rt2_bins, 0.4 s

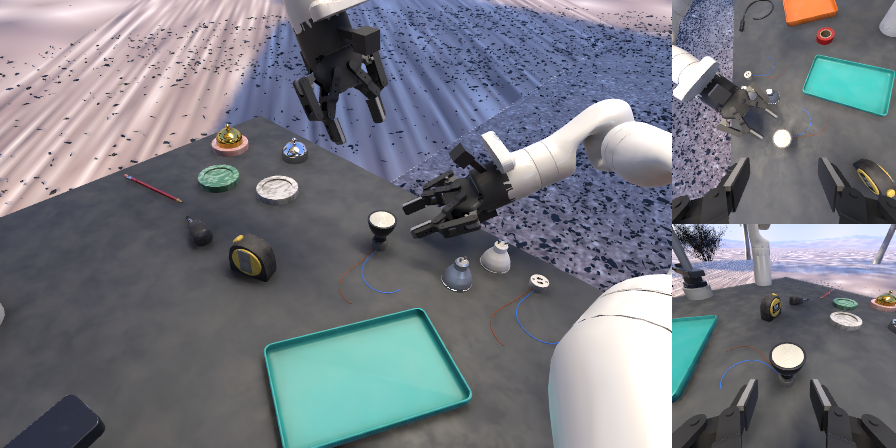R 578 -133 69, -55 69 -47, 78 62 1, 55. L 530 -30 233, -2 -47 -88, -94 30 -14, 70. Camera 33 -312 516, 65 41 -64, 55 -84 2

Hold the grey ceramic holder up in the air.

0 124 136 113 128 132 127 90 131 125 127 124 132 141 45
